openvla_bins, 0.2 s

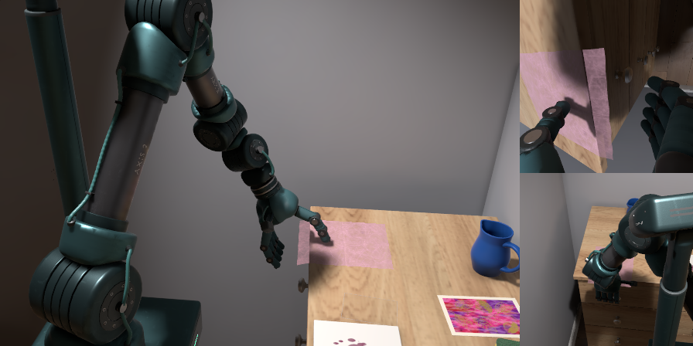R 90 159 1171, 49 81 33, -86 37 36, 100, tips 0 -59 145, 35 59 147, 12 59 147, -12 59 147, -35 59 147. Camera 1532, 1 -88 -47

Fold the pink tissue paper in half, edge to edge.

139 127 130 127 122 126 191 128 129 127 128 127 128 128 127 128 128 127 128 128 127 128
